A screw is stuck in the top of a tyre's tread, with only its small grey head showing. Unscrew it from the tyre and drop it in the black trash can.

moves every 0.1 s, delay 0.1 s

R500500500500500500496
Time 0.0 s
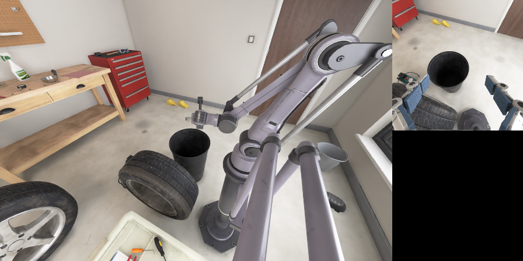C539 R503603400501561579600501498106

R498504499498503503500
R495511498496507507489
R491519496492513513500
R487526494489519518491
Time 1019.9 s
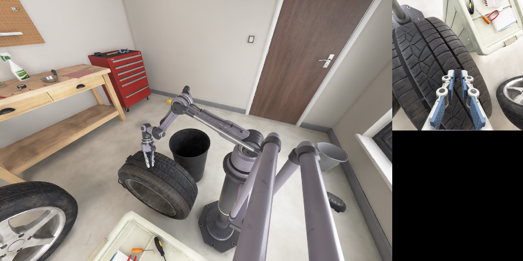C539 R425673377503588453422473443013

hold
hold
R499500501500501500496
R498500502500502500500
R499501500
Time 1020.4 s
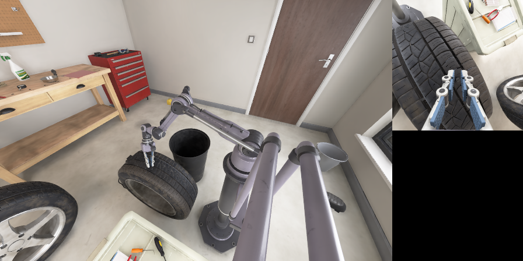C539 R424674377503588453422473444009

R501501498
hold
hold
hold
R499500501
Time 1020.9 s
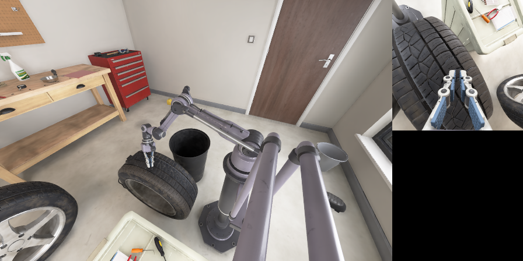C539 R424674377502588453421473445008

R499499502
R500500501
R501501499
hold
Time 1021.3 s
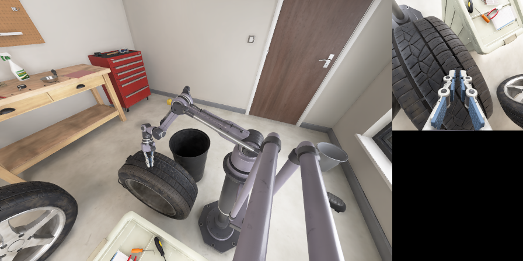C539 R424674377502588453421473445008

hold
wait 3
R500501500
R500502500
R500503501
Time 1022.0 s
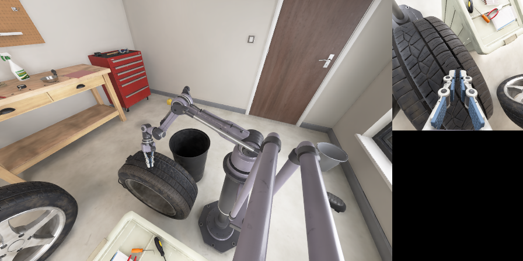C539 R424674377502588453421473445008

R500503501
R500504502
R500505502
hold
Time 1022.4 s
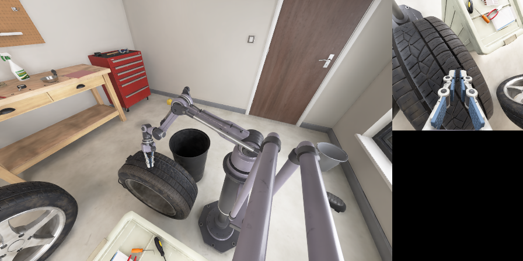C539 R424675377502588453421472445009

hold
R500505502
R500506502501500500491
R499508501
R500510502
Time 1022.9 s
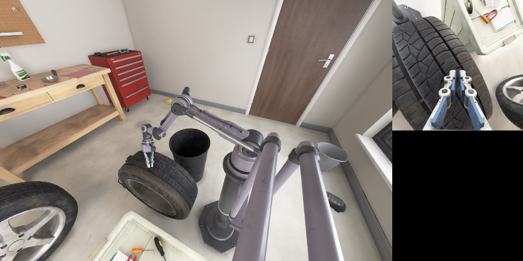C539 R424675377502588452422471445006

hold
hold
hold
R500510501503493499500
R500511501504485498500
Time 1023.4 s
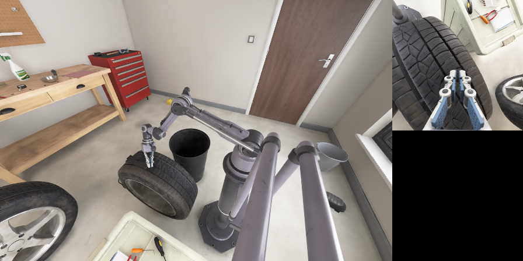C539 R424675377502587451422471445005

R500511501504482498500
R500511501504481498500
R500511501504481499500
R500511500503483499500
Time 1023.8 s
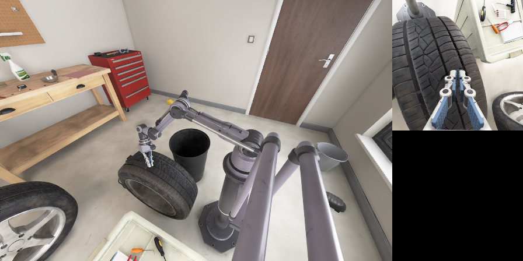C539 R424674377515589456437474426003

R499512499502489499500
hold
hold
R499507499501500501510
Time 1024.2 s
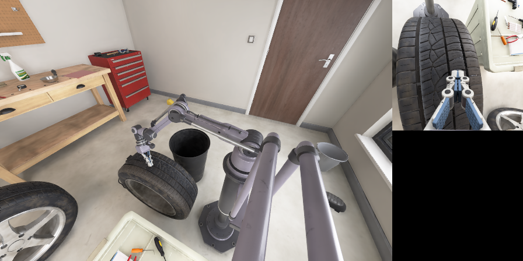C539 R424674378524589461450477416000

R499502499501500501507
R500499499
R500497499500501500500
R501496500500508501500
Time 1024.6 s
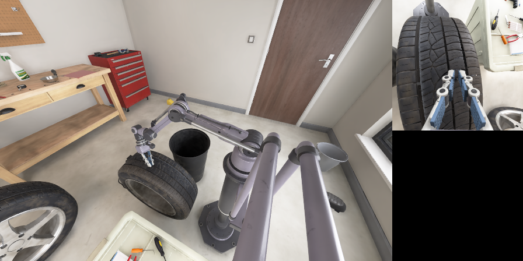C539 R424674378523590462450477416012

R501497499499515501500
R501499498498518501500
R501500499498518501500
R501500499498518501500
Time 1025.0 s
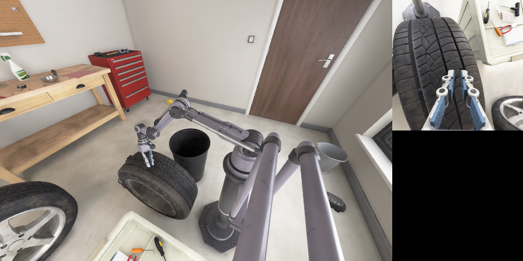C539 R424673377514589457436475427013

R500500498498517501500
R500501499499511501500
R500502500
hold
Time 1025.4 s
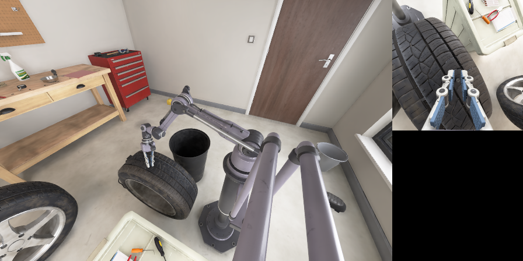C539 R425673377502588453421473445013

hold
hold
R498500501500500500496
R497500502
R499500501
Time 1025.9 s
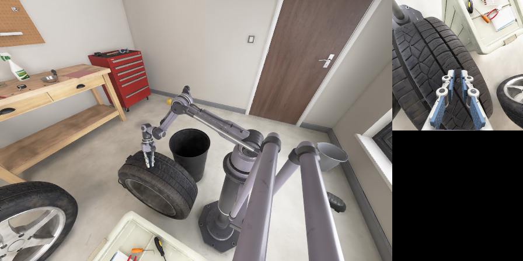C539 R424674377502588453421473445012

R501501499
hold
R501500499
hold
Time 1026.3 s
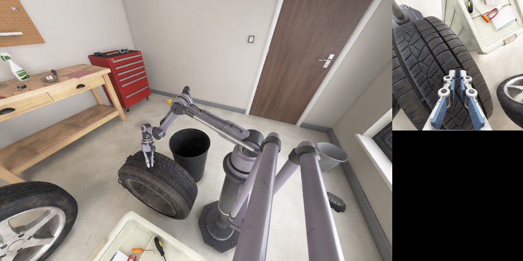C539 R424674377502588453421473445008

R500500500
hold
R500501500
R500502500
hold
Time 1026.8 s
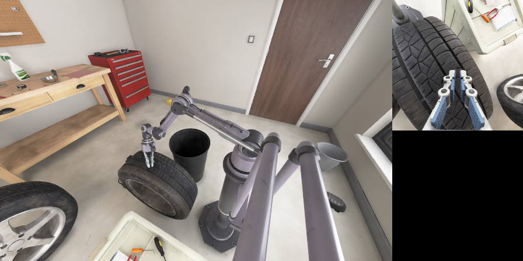C539 R424674377502588453421473445008

R499501500
R499502501
R500503502
R500504502
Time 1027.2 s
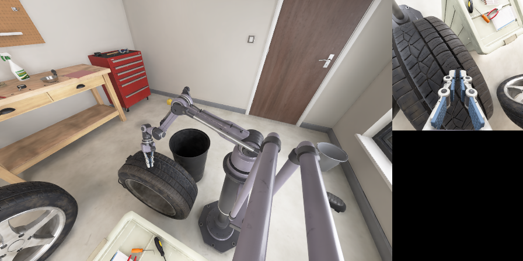C539 R424674377502588453421473445008

R500505502
hold
hold
R500501501
R500497500
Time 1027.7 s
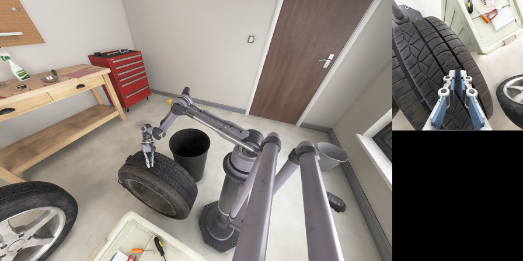C539 R424675377502588452421472445009

R499497501
hold
R500500500
R501501499
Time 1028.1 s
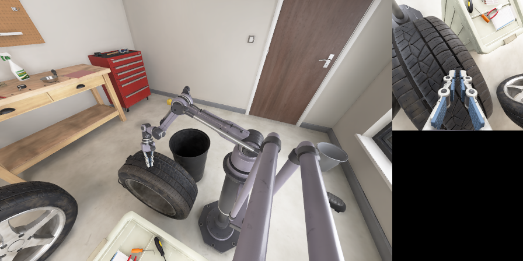C539 R424674377502588453421473445008

hold
R501500499
hold
hold
